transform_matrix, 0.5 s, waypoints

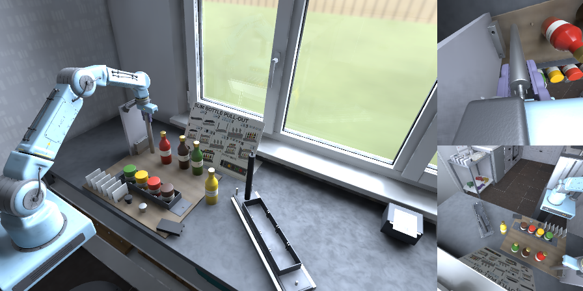R 693 127 223, 0 0 -100, 1 -100 0, 25. Base. Camera -79 -800 886, 69 43 -58, 54 -84 1
matrix: 1.000 0.009 -0.001 0.693 0.009 -1.000 0.001 0.127 -0.001 -0.001 -1.000 0.223; gripper: 0.025
base: 0.000 0.000 0.000

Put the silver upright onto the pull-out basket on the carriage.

matrix: 1.000 0.010 -0.001 0.694 0.010 -1.000 0.001 0.127 -0.001 -0.001 -1.000 0.237; gripper: 0.000
